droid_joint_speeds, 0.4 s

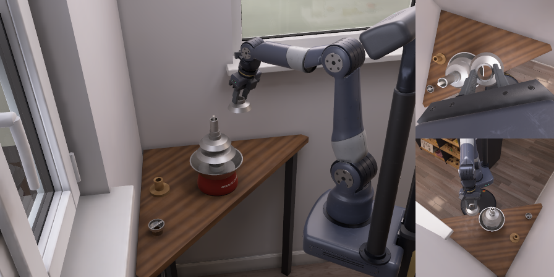R joints 16 17 77 -2 66 5, 525 -139 331, 32 -12 -94, -36 -93 0, 38. Torso joints 542. Camera -154 1199 1102, 45 -72 -53, -87 -49 -6

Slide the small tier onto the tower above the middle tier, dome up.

[-0.49, 0.07, -0.31, -0.10, 0.26, 0.24, 0.74, 0.000]
